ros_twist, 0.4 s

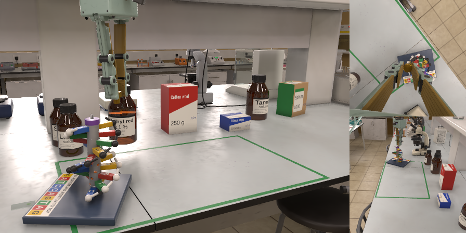R 896 -427 1176, -3 1 -100, 74 68 -2, 26. Base. Camera 1090 321 1296, -41 -88 -24, -91 42 1

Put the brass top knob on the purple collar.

twist: {linear: {x: 0.132, y: 0.037, z: -0.010}, angular: {x: -0.01, y: -0.01, z: 0.40}}
gripper: {position: 0.000}
cmd_vel: {linear: {x: 0.000, y: 0.000}, angular: {z: 0.000}}
